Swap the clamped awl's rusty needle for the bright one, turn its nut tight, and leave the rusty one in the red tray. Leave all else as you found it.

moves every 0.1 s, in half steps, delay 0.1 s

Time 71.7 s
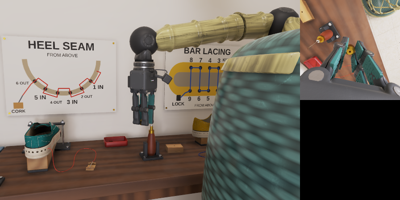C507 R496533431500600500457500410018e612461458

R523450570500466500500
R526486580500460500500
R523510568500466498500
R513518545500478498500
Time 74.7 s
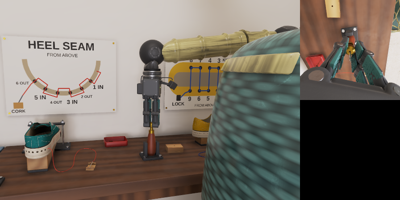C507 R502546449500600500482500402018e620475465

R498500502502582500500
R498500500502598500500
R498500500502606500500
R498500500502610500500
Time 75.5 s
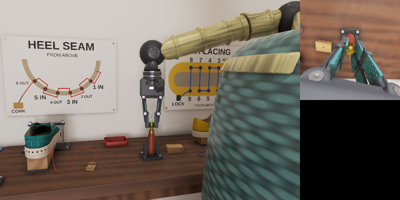C507 R502546449500600500402500520018e617455453

R502500500502608500500e484442453
R502500500502610500500
R502500502502610500500e476440448
R502500502502610500500
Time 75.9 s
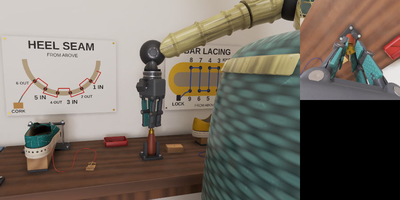C507 R501546449500600500440500580018e615446446

R500500502502610500500e467440438
R500500502502610500500
R498500502502610500500e456442429
R498500502502608500500
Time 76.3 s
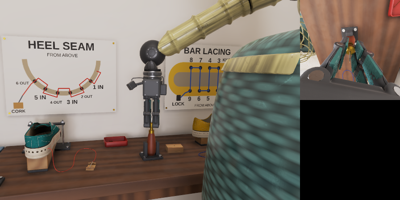C507 R502546449500600499520501598018e608433433

R498500502502608500500e448448422
R500500500502610500500
R500500500502610498500e439456414
R500498502500608500500
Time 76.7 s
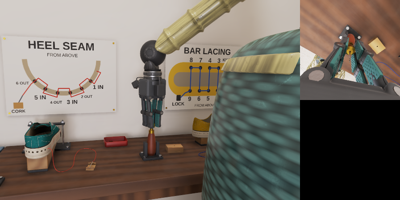C507 R502546449500600499591501542018e595420413

R500498502502606500500e437468417
R500498502502602498500e451480438
R500498502502600498500e478492474
R500498502500598500500e493498492
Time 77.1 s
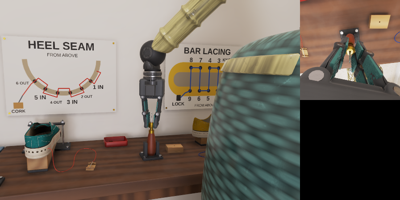C507 R502546449500600500597500475018e587416402

R500498502500592500500e496498496
R500498502502580500500e498500500
R500498502500556500500e502500502
R500498502500526500500
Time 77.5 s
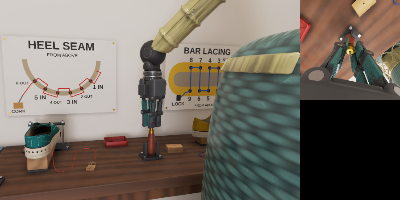C507 R502546449500600500562500422018e586416401

hold
hold
R500498502500498498513
hold
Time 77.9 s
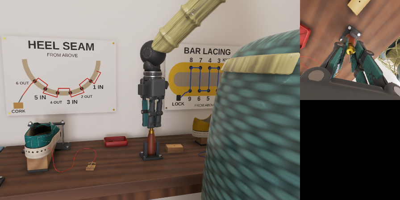C507 R502546449500600500556500417019e585416400

hold
hold
R500500498502494500500e511502511
R500502498500472500500e544518555
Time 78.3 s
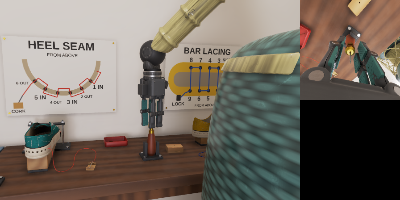C507 R502546449501600500558500419031e586416401

R500502498500444500500e574536597
R502500502500418500500
R500498502498400500500
R498500498498394500500
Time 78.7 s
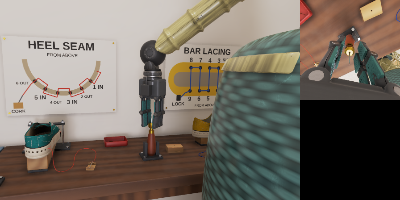C507 R502546449500600500589500454031e597422417

R500502500500392500500
R500502500500392500500
R498500498498392500500
R500500500498394500500e530554558
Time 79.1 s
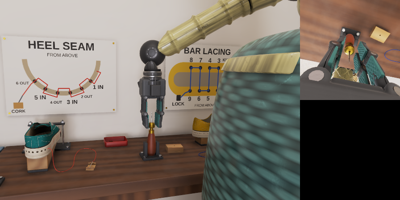C507 R502546449500600500594500535031e608433434

R500500500500394500500
R500500498500392500500
R500502500500392498500
R500502500498392498500
